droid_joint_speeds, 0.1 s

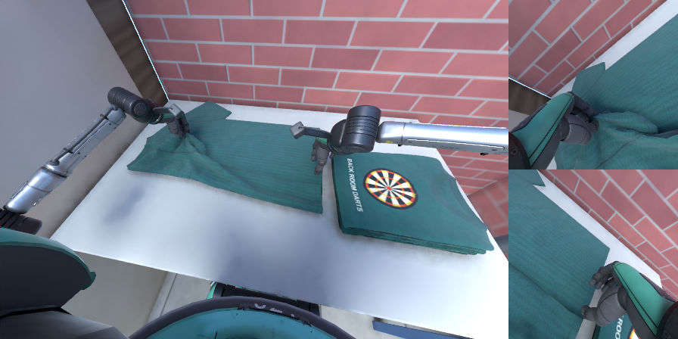R joints 103 47 -107 119 -127 69 -97, 483 -105 874, -8 1 -100, 100 -1 -8, 41, tips 15 19 124, 21 74 125, 4 75 125, -13 75 121, -28 77 109. L joints 29 57 -17 102 48 -67 21, 555 358 861, 1 0 -100, -100 0 -1, 0, tips 17 -48 120, 21 -60 127, 3 -52 123, -12 -50 122, -28 -52 109. Torso joints 230. Base. Head 10 45. Camera 140 14 1272, 59 12 -80, 17 -98 -2

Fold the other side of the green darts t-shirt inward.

[0.00, 0.00, 0.00, 0.00, 0.00, 0.00, 0.00, 0.57, 0.000, 0.000, 0.000, 0.000, 0.000, 0.000, 0.000, 0.000, 0.000, 0.000, 0.000, 0.000, 0.000, 0.000, 0.000, 0.03, 0.03, 0.03, 0.05, 0.03, -0.07, 0.02, 1.00, 0.000, 0.000, 0.000, 0.000, 0.000, 0.000, 0.007, 0.009, -0.004, 0.000, 0.000, 0.000, 0.000, 0.000, 0.000, 0.000, 0.000, 0.000, 0.00, 0.00, 0.00]
